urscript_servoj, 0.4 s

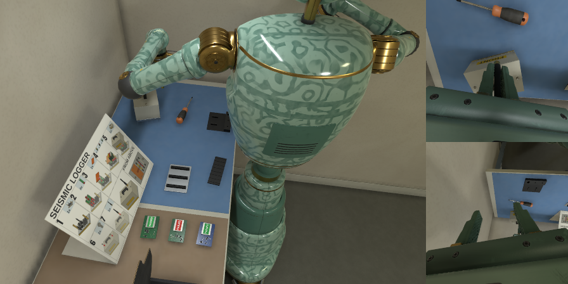R joints 64 50 -54 127 110 -96 7, 397 -125 392, 24 47 -85, -97 1 -26, 58. L joints 5 59 -9 104 97 -113 127, 355 446 182, 1 -1 -100, -96 30 -2, 12. Torso joints 517. Base. Camera -752 301 1040, 66 -6 -75, -4 -100 5
servoj([1.1254, 0.8744, -0.9408, 2.2210, 1.9202, -1.6838, 0.1144]) # right
rq_move(121) # right
servoj([0.0898, 1.0290, -0.1505, 1.8191, 1.6875, -1.9792, 2.2118]) # left
rq_move(226) # left
set_torso([0.517])
set_base([0.000, 0.000, 0.0000])

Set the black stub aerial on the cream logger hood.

servoj([0.2502, 1.0242, -0.1273, 1.4057, 1.6585, -1.9322, 2.6084]) # left
rq_move(239) # left
set_base([0.000, 0.000, 0.0004])
